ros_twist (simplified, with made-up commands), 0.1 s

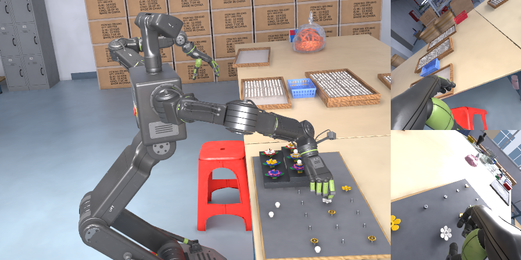R 470 -475 37, -1 0 -100, 9 -100 0, 19, tips 16 23 106, 17 71 108, 6 43 74, -10 40 66, -21 39 60. L 314 455 254, 0 0 -100, -100 0 0, 96, tips 15 12 123, 21 -106 124, 4 -106 125, -13 -107 122, -28 -104 102. Base. Camera -153 -1725 815, 17 92 -35, 97 -21 -9

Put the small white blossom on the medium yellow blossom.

right_twist: {linear: {x: 0.000, y: 0.000, z: 0.000}, angular: {x: 0.00, y: 0.00, z: 0.00}}
right_gripper: {position: 0.019}
right_thumb: {thumb_x: 0.000, thumb_y: 0.000, thumb_z: 0.000}
right_index: {index_x: 0.000, index_y: 0.000, index_z: 0.000}
right_middle: {middle_x: 0.000, middle_y: 0.000, middle_z: 0.000}
right_ring: {ring_x: 0.000, ring_y: 0.000, ring_z: 0.000}
right_little: {little_x: 0.000, little_y: 0.000, little_z: 0.000}
left_twist: {linear: {x: 0.000, y: 0.000, z: 0.000}, angular: {x: 0.00, y: 0.00, z: 0.00}}
left_gripper: {position: 0.096}
left_thumb: {thumb_x: 0.000, thumb_y: 0.000, thumb_z: 0.000}
left_index: {index_x: 0.000, index_y: 0.000, index_z: 0.000}
left_middle: {middle_x: 0.000, middle_y: 0.000, middle_z: 0.000}
left_ring: {ring_x: 0.000, ring_y: 0.000, ring_z: 0.000}
left_little: {little_x: 0.000, little_y: 0.000, little_z: 0.000}
cmd_vel: {linear: {x: 0.000, y: 0.000}, angular: {z: 0.00}}
